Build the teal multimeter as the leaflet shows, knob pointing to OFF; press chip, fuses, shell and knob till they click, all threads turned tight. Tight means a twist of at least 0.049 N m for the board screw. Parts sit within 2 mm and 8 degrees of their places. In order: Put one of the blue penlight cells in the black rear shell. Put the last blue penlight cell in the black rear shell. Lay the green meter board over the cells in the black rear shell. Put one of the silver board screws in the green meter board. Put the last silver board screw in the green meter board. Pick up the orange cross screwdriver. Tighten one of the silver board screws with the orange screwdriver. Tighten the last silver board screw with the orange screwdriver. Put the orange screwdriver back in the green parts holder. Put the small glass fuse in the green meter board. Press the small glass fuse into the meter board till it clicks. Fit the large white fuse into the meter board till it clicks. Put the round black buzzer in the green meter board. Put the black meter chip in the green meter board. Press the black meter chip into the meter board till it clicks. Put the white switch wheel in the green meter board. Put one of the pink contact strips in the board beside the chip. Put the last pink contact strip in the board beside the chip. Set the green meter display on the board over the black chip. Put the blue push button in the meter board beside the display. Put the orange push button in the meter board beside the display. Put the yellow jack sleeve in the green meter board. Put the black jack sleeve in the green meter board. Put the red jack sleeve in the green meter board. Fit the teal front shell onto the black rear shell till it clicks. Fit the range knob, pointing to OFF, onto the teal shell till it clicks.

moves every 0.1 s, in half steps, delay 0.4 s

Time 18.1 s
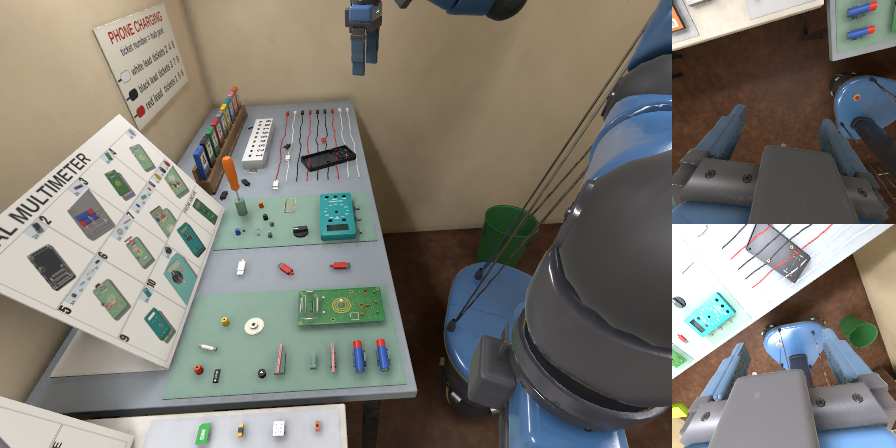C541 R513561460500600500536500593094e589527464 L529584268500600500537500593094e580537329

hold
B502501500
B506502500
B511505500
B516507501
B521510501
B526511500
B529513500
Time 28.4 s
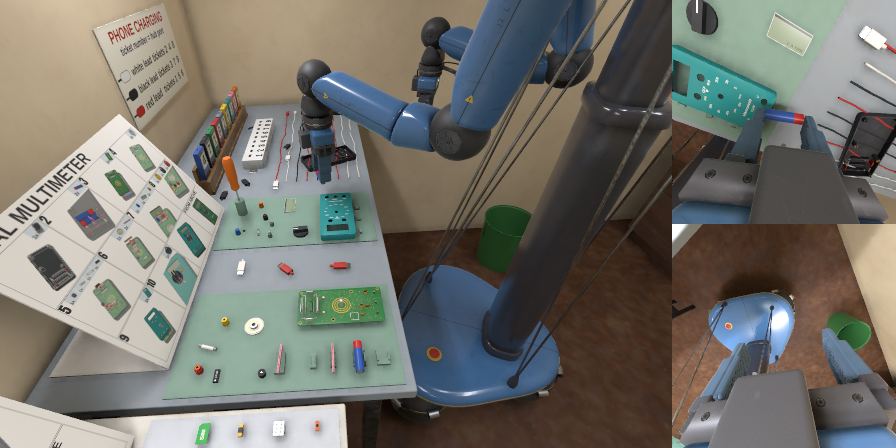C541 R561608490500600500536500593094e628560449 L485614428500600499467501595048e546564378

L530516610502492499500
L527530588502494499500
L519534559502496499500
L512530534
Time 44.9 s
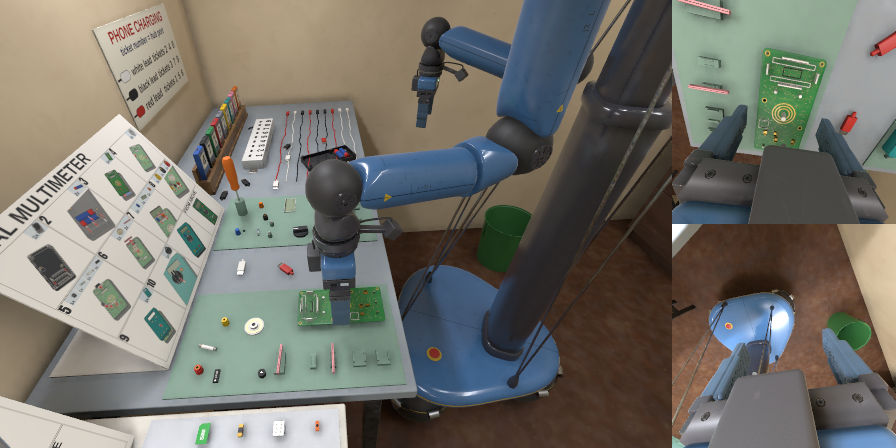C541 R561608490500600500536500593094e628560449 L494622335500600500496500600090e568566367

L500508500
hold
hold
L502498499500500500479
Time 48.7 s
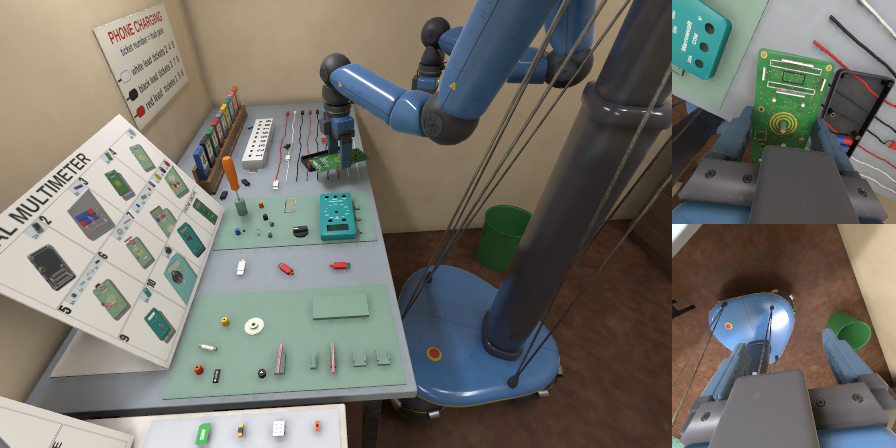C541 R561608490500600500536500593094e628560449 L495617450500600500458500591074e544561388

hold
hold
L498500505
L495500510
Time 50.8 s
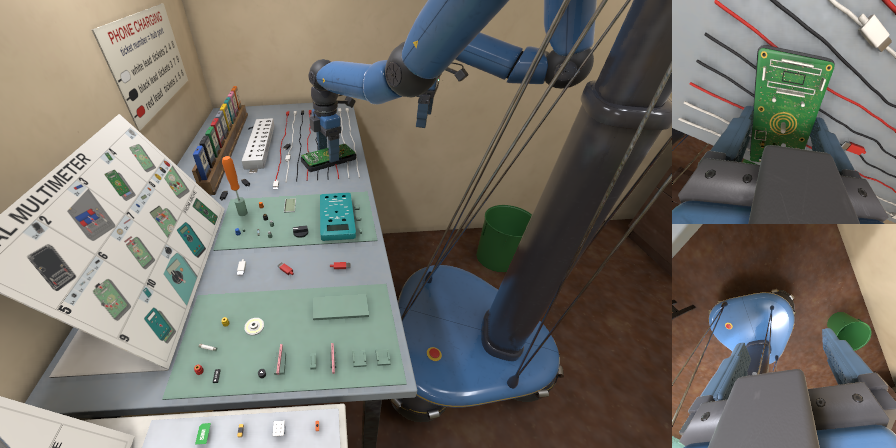C541 R561608490500600500536500593094e628560449 L487626473500600500457500590074e531548409

hold
hold
hold
hold
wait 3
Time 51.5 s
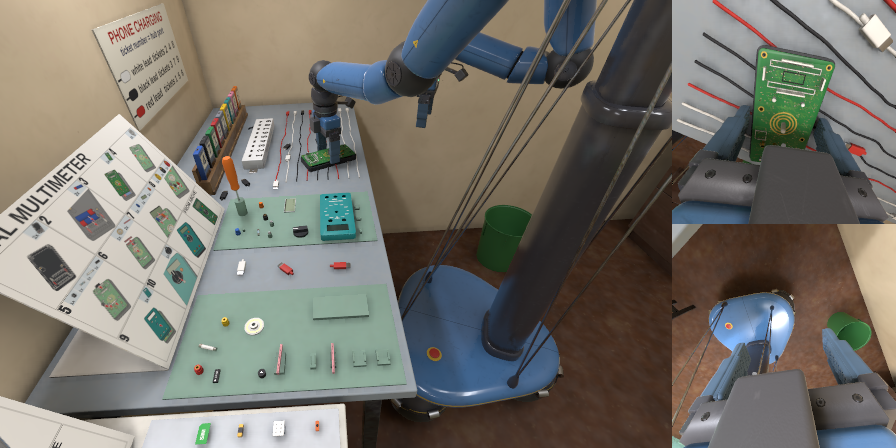C541 R561608490500600500536500593094e628560449 L486626473500600500457500590083e531548409

hold
L499486496
L495472487500500500460
L488460466500500500460
L480454441500500500460
L470468413
L462486392497500499460
L457498382497500499460
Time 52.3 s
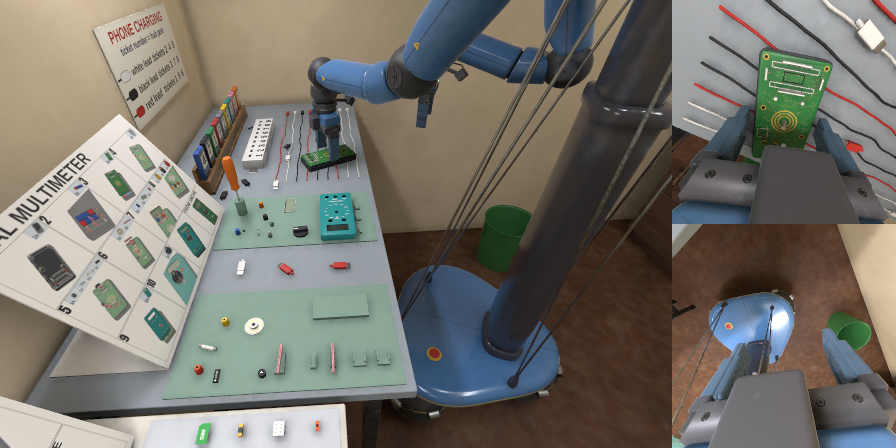C541 R561608490500600500536500593094e628560449 L486623472500600500457500590083e532549408

L455500376500500500471
L456502373
L456502373498500501500
L453500372
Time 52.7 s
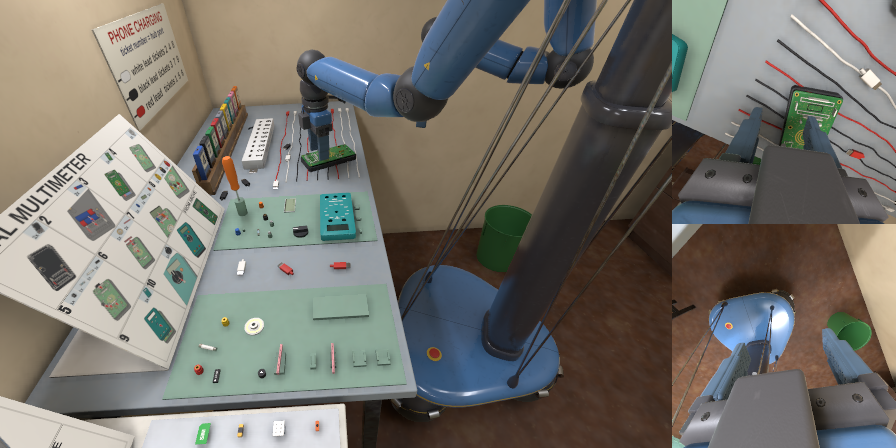C541 R561608490500600500536500593094e628560449 L480616454500600501457500590047e534556395

L454500374
L454500374
L455502378
L461514395
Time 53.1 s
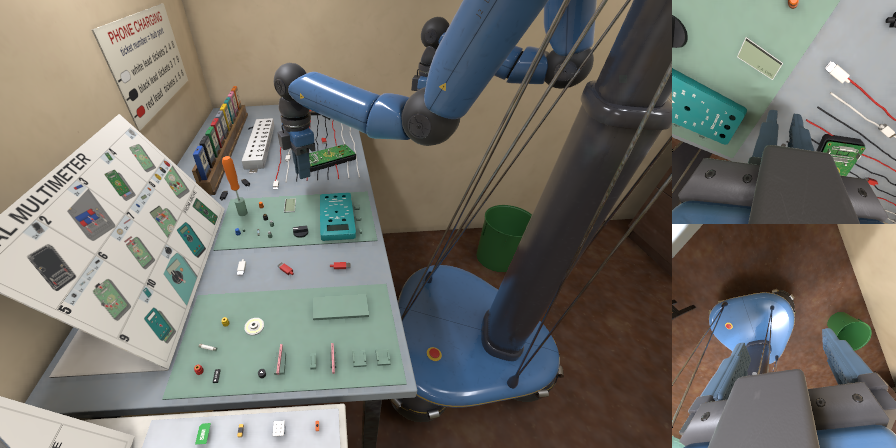C541 R561608490500600500536500593094e628560449 L470616427500600501457499590018e536560382

L470524415
L480528443
L486528467
L495518485
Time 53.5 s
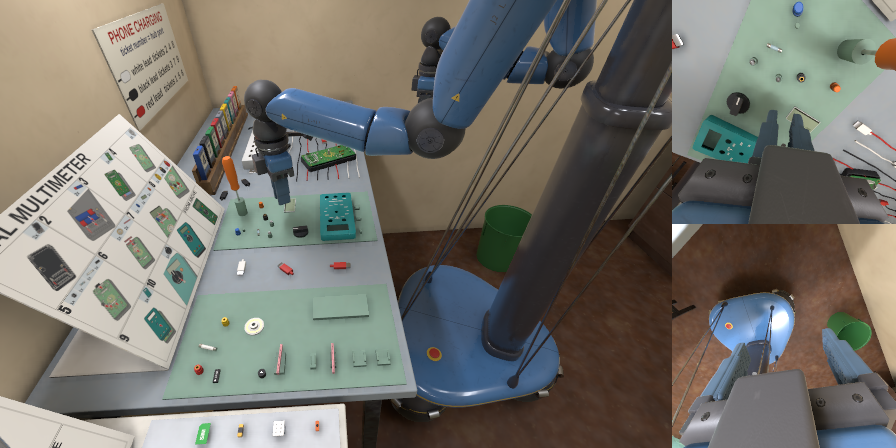C541 R561608490500600500536500593094e628560449 L460616400500600501457499590018e536562374

L499504496
hold
hold
L500500500500500500491
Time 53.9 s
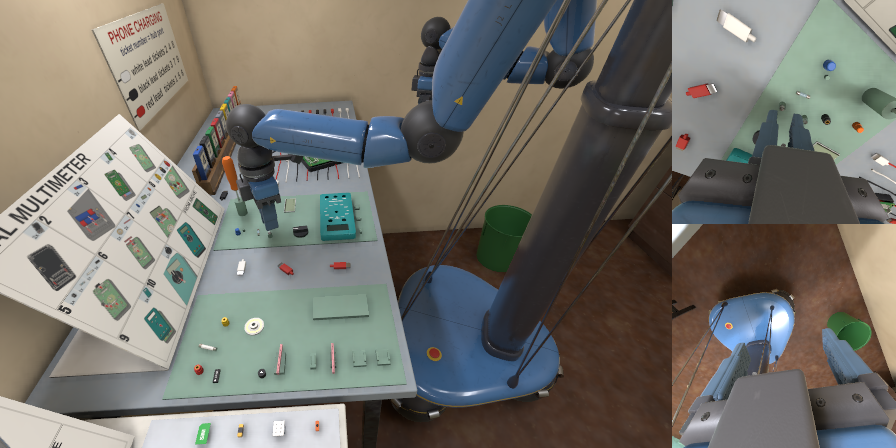C541 R561608490500600500536500593094e628560449 L455622386500600501457500590018e533561370

hold
hold
hold
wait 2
L500500500
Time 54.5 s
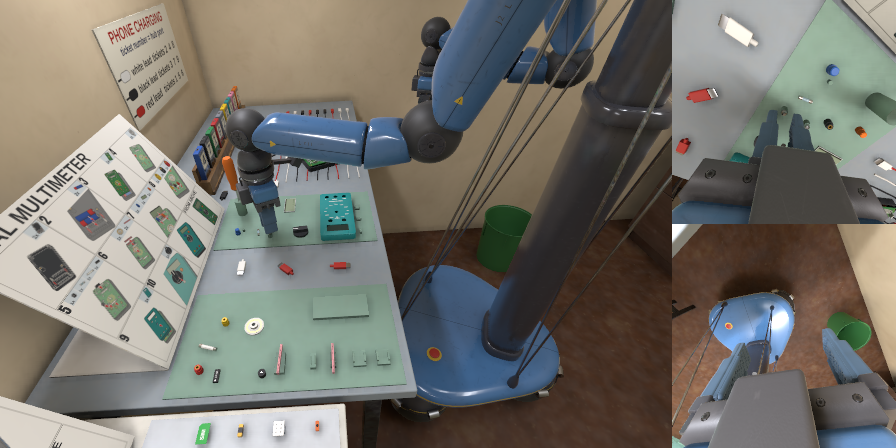C541 R561608490500600500536500593094e628560449 L455623386500600500457500590018e533561370

L500504500
L500510500
L500514500
L500516500
L500514500
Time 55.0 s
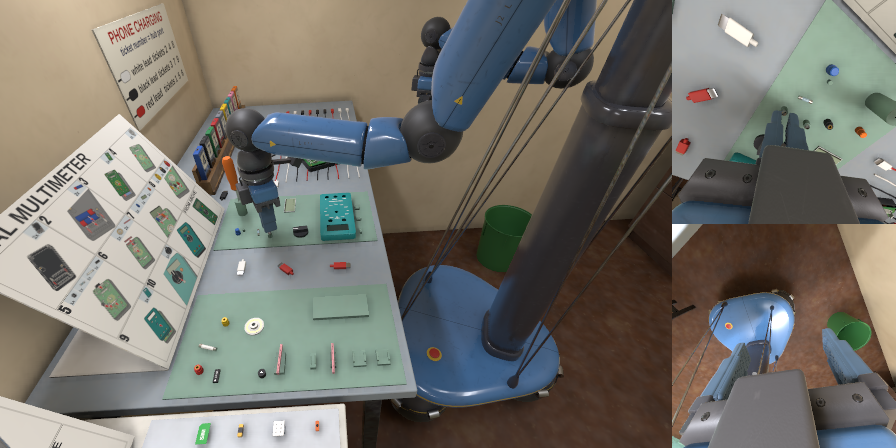C541 R561608490500600500536500593094e628560449 L455623386500600500457500590008e533561370

L500508500
L500502500
L500500500500500500503
L500500500500500500503
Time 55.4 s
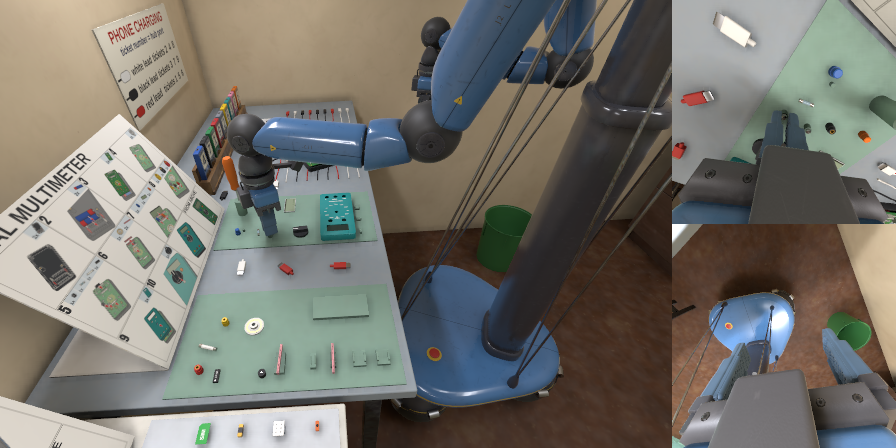C541 R561608490500600500536500593094e628560449 L455626386500600500457500590008e533561370

L500500500500500500503
L500500500500500500503
L500500500500500500495
L500500500
hold
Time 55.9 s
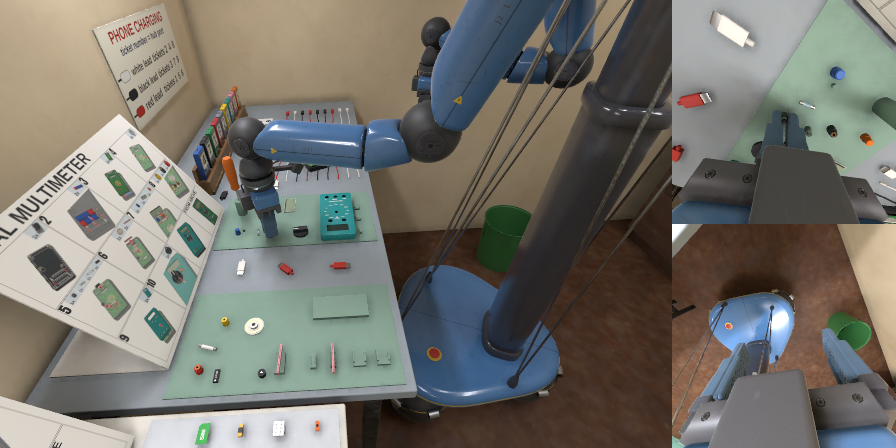C541 R561608490500600500536500593094e628560449 L455627386500600500457500590008e533561370

hold
hold
hold
hold
hold
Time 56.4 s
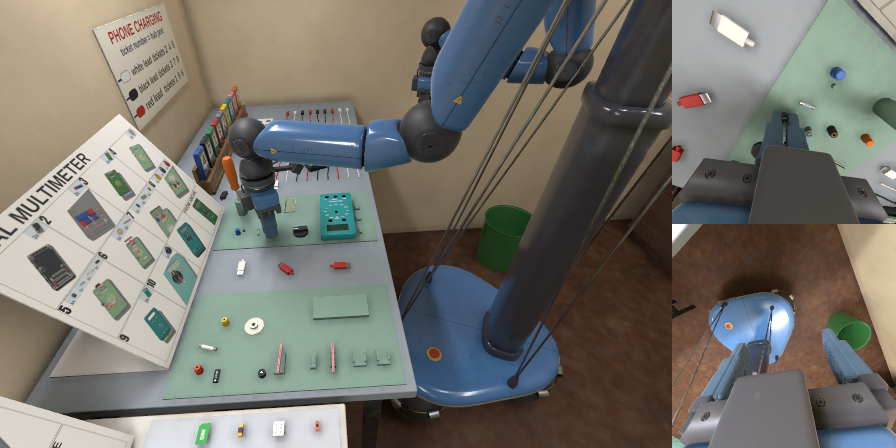C541 R561608490500600500536500593094e628560449 L455627386500600500457500590009e533561370

L500500500500500500509
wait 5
L502496499
L502492499
L500488500
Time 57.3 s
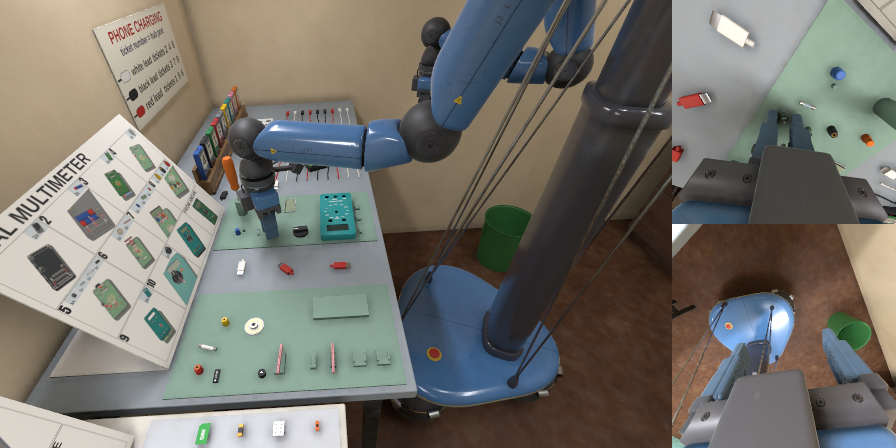C541 R561608490500600500536500593094e628560449 L455627386500600500457500590018e533561370

L500484500
L500482500
L500486500
L500492500
L500496500
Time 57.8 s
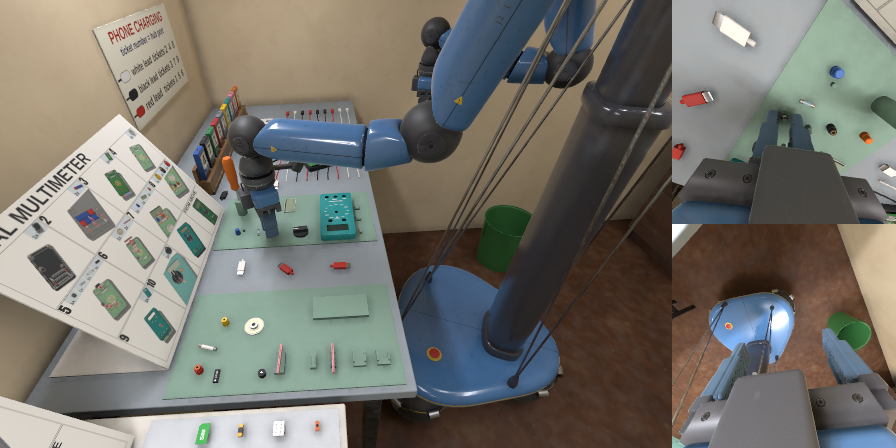C541 R561608490500600500536500593094e628560449 L455625386500600500457500590018e533561370

hold
hold
L500500500500500500491
hold
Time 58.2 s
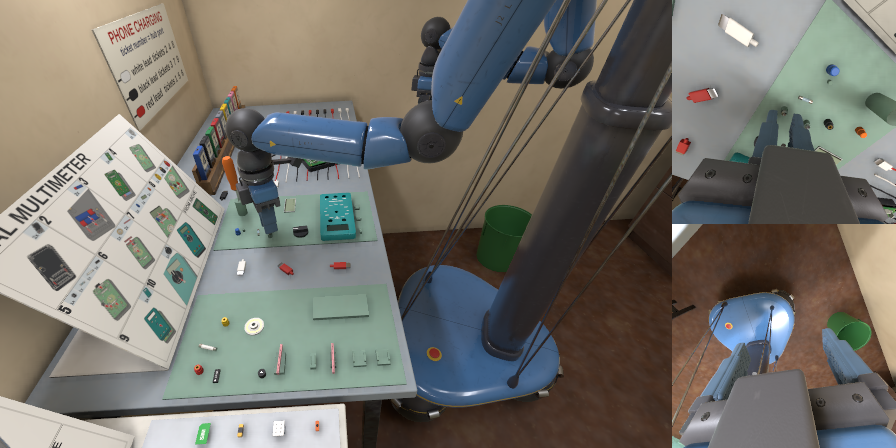C541 R561608490500600500536500593094e628560449 L455623386500600500457500590018e533561370

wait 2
L500502500
L500506500
L502512499
L502518499
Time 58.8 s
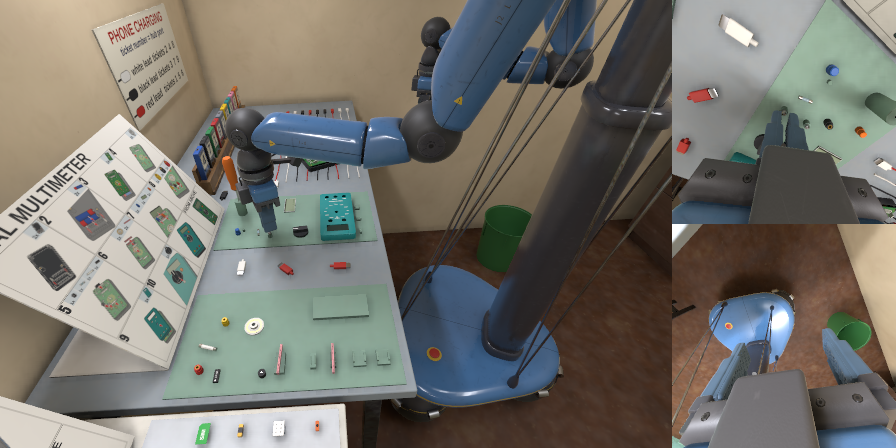C541 R561608490500600500536500593094e628560449 L455623386500600500457500590008e533561370

L500518500
L500510500
L500506500
hold
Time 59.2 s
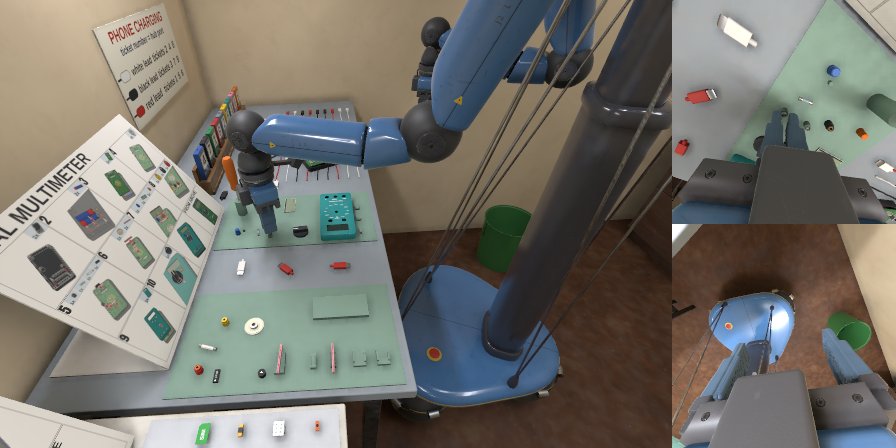C541 R561608490500600500536500593094e628560449 L455624386500600500457500590008e533561370

hold
hold
L500500500500500500503
L500500500500500500503
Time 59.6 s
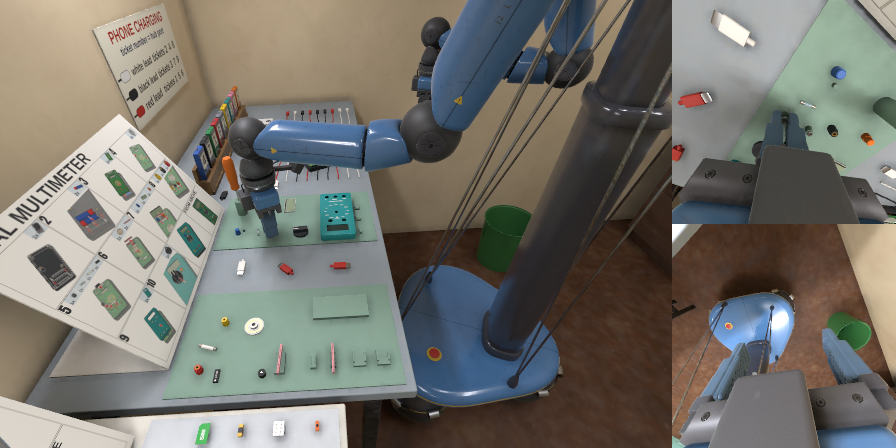C541 R561608490500600500536500593094e628560449 L455627386500600500457500590008e533561370

L500500500500500500503
L500500500500500500503
L500500500500500500503
L500500500500500500495
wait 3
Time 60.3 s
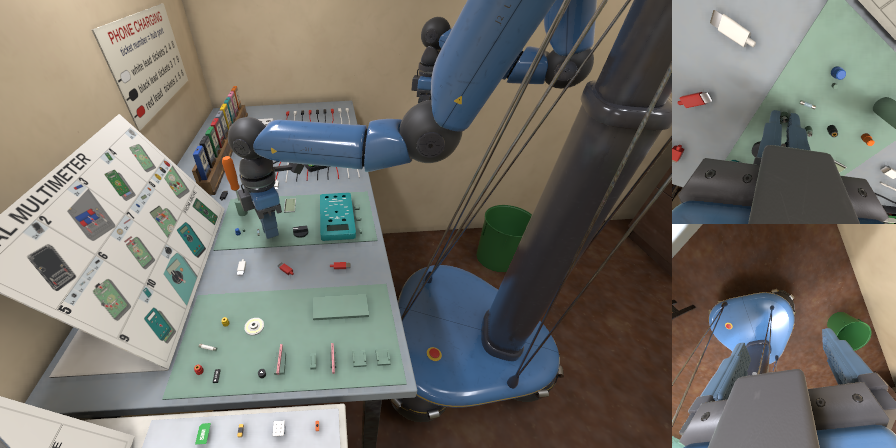C541 R561608490500600500536500593094e628560449 L455627386500600500457500590011e533561370

hold
hold
hold
hold
hold
L500500500500500500509
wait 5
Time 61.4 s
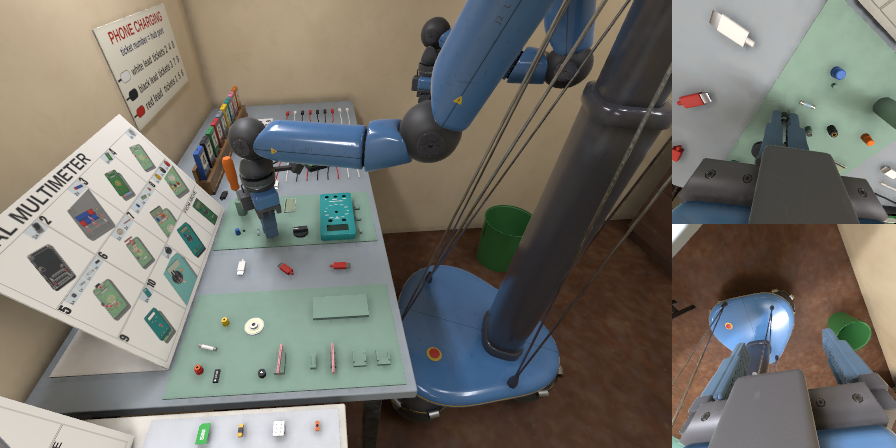C541 R561608490500600500536500593094e628560449 L455627386500600500457500590009e533561370

L500496500
L500494500
L500488500
L502482499
L502482499
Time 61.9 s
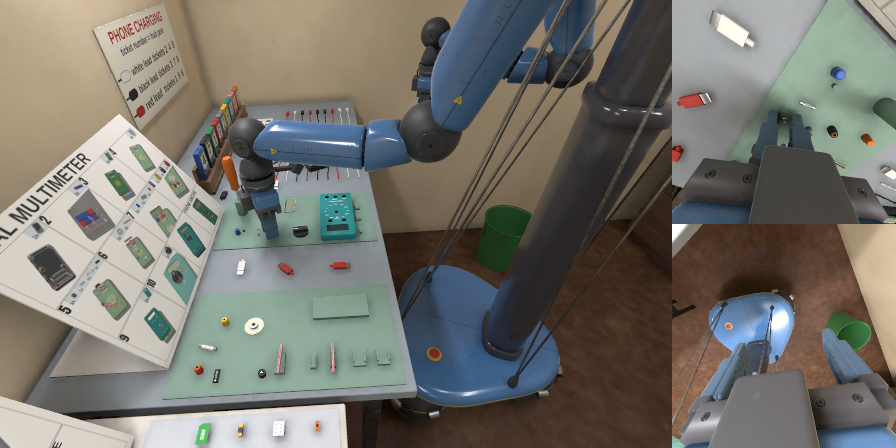C541 R561608490500600500536500593094e628560449 L455627386500600500457500590018e533561370

L500486500
L500492500
L500496500
hold
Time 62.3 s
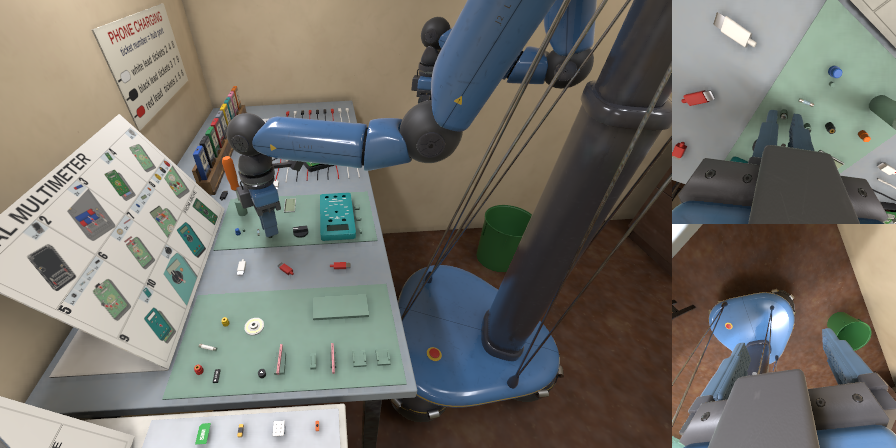C541 R561608490500600500536500593094e628560449 L455624386500600500457500590018e533561370

hold
L500500500500500500491
hold
hold
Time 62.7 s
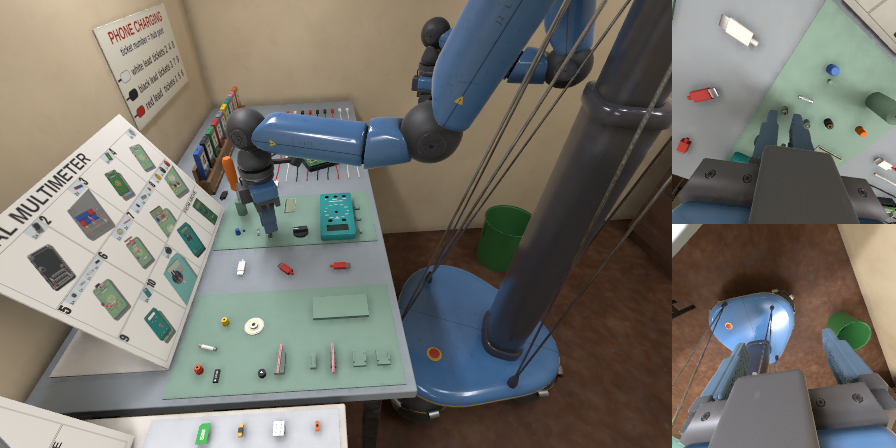C541 R561608490500600500536500593094e628560449 L455623386500600500457500590018e533561370

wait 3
L500502500
L500506500
L500512500
L500518500
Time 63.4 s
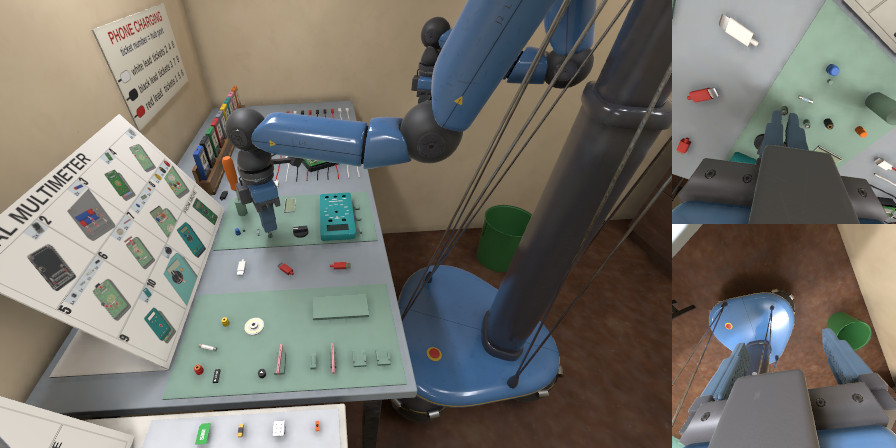C541 R561608490500600500536500593094e628560449 L455623386500600500457500590008e533561370

L500516500
L500510500
L500506500
hold
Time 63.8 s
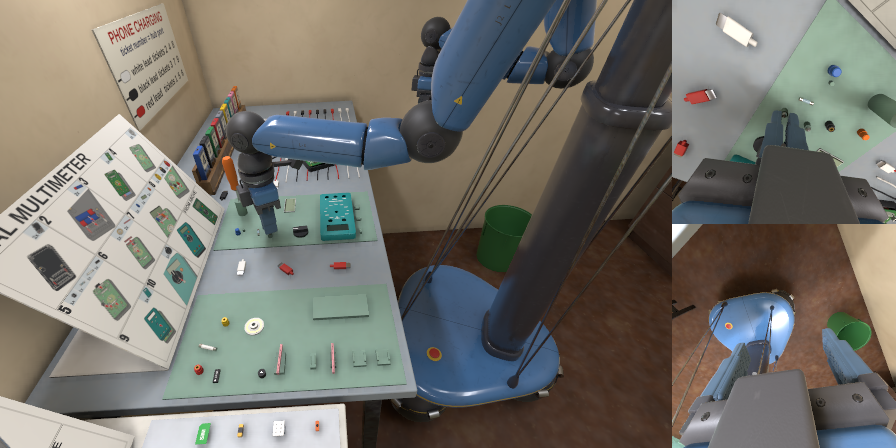C541 R561608490500600500536500593094e628560449 L455625386500600500457500590008e533561370

hold
L500500500500500500503
L500500500500500500503
L500500500500500500503
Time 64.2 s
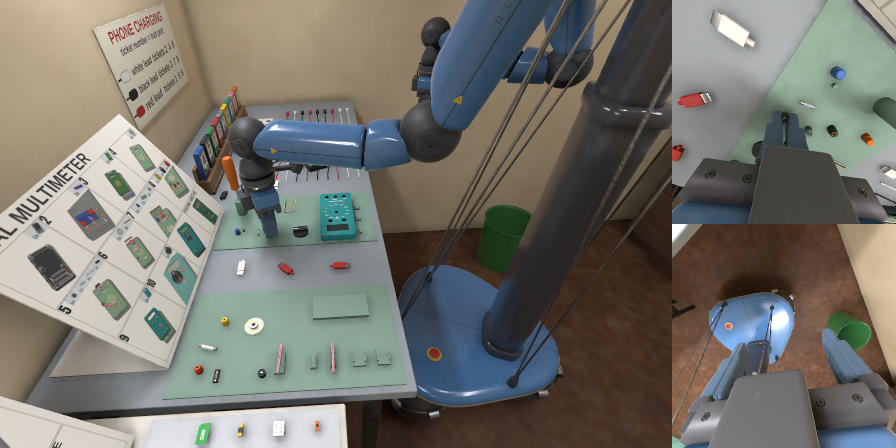C541 R561608490500600500536500593094e628560449 L455627386500600500457500590008e533561370

L500500500500500500503
L500500500500500500503
L500500500500500500495
hold
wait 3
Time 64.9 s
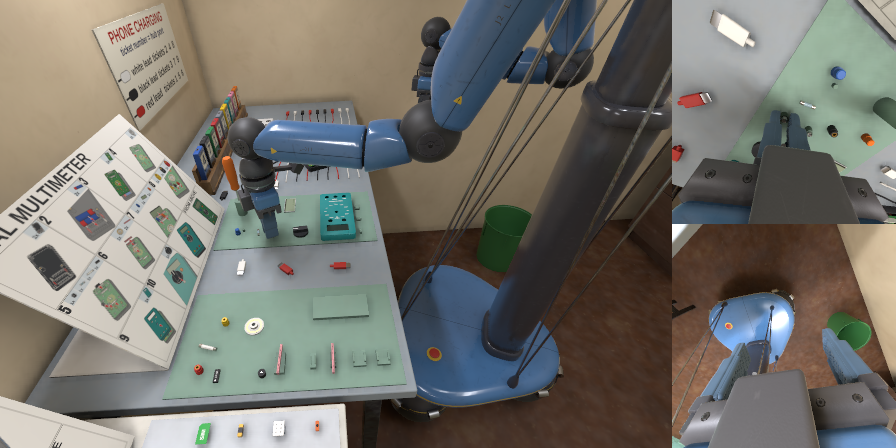C541 R561608490500600500536500593094e628560449 L455627386500600500457500590011e533561370

hold
hold
L500500500500500500509
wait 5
L500498500
L500494500
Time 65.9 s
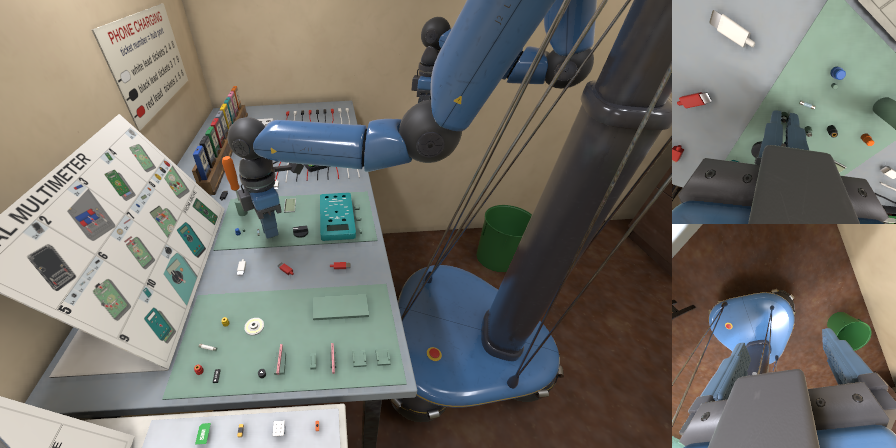C541 R561608490500600500536500593094e628560449 L455627386500600500457500590009e533561370

L500486500
L502480499
L502482499
L500486500
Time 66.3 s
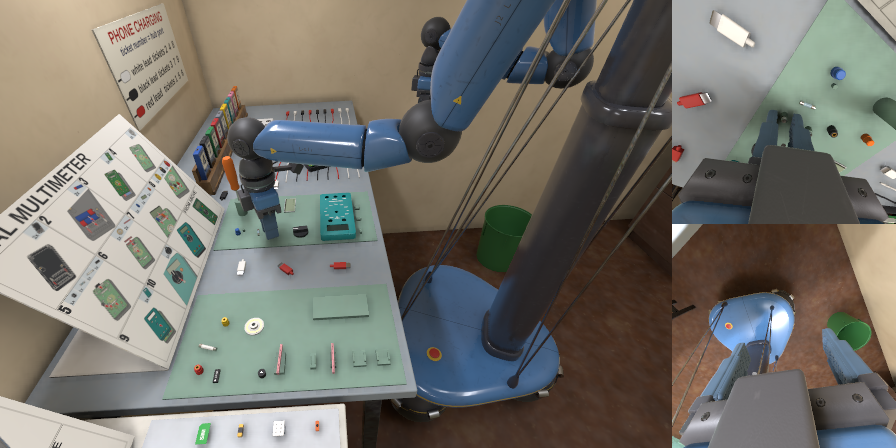C541 R561608490500600500536500593094e628560449 L455627386500600500457500590018e533561370

L500492500
hold
hold
L500500500500500500491
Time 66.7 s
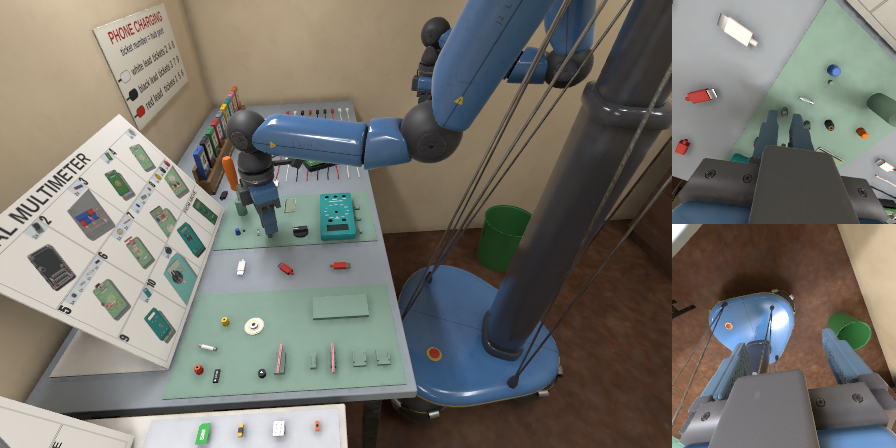C541 R561608490500600500536500593094e628560449 L455623386500600500457500590018e533561370

hold
hold
hold
hold
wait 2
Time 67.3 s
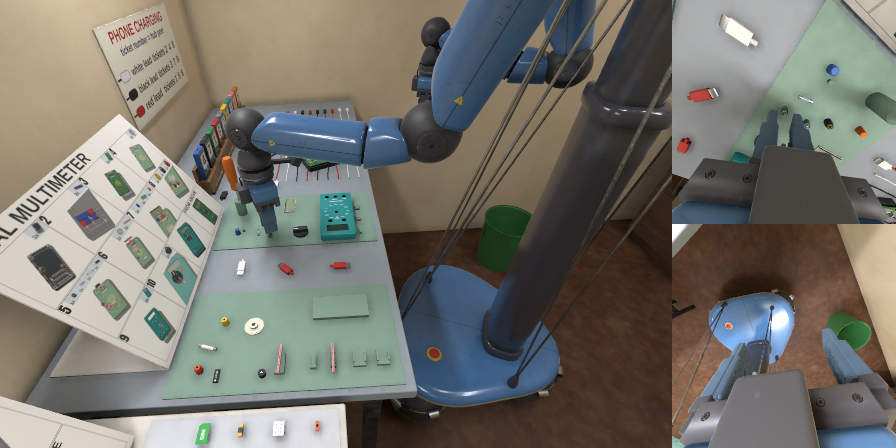C541 R561608490500600500536500593094e628560449 L455623386500600500457500590017e533561370

L500504500
L500510500
L500516500
L500518500
L500514500
L500508500
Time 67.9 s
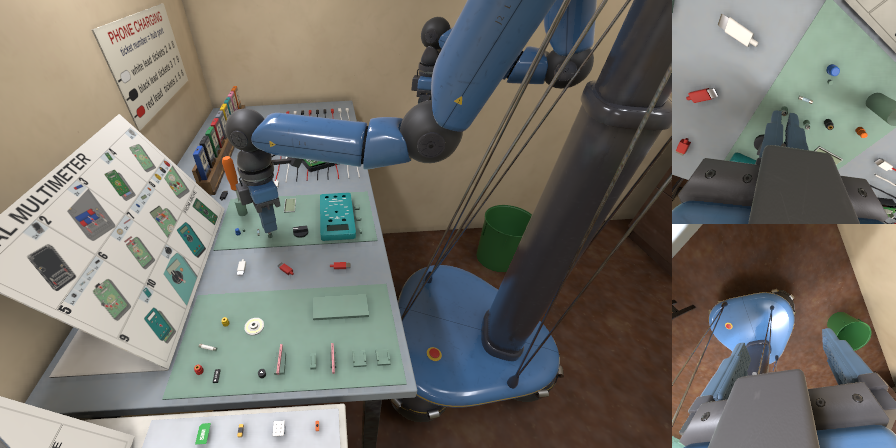C541 R561608490500600500536500593094e628560449 L455624386500600500457500590008e533561370

L500504500
hold
hold
L500500500500500500503
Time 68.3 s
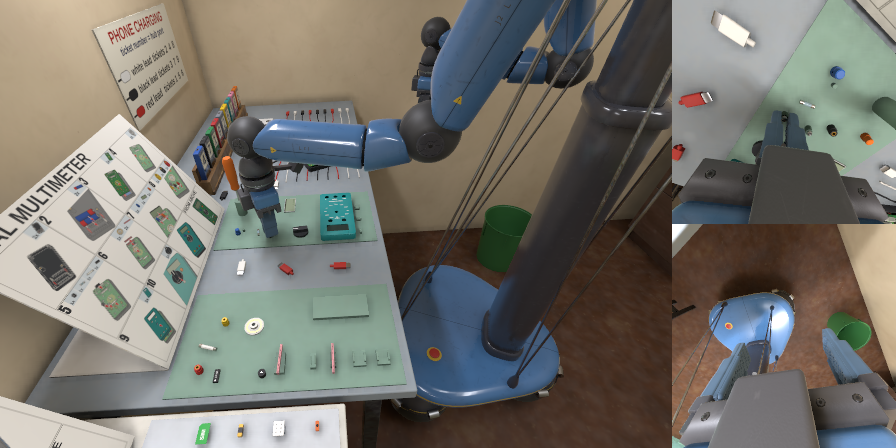C541 R561608490500600500536500593094e628560449 L455627386500600500457500590008e533561370

L500500500500500500503
L500500500500500500503
L500500500500500500503
L500500500500500500495
hold
